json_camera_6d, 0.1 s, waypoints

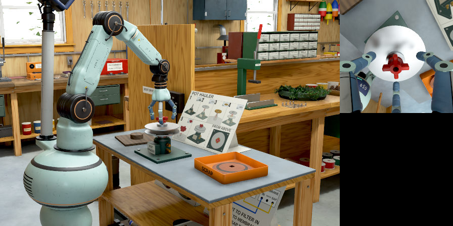R -37 26 2015, 4 98 21, 83 8 -56, 100, tips 0 -58 146, 50 28 146, -50 29 147. Base. Camera 615, -1 -98 -20
{"arm": {"position": [-0.037, 0.026, 2.015], "rotation": [0.560, -0.194, 0.805, 0.827, 0.080, -0.556], "gripper": 0.100, "thumb": [0.000, -0.058, 0.146], "index": [0.050, 0.028, 0.146], "middle": [-0.050, 0.029, 0.147]}, "base": [0.000, 0.000, 0.000]}

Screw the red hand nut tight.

{"arm": {"position": [-0.037, 0.026, 2.015], "rotation": [0.555, -0.199, 0.808, 0.830, 0.080, -0.551], "gripper": 0.108, "thumb": [0.000, -0.062, 0.147], "index": [0.055, 0.031, 0.146], "middle": [-0.054, 0.031, 0.147]}, "base": [0.000, 0.000, 0.000]}
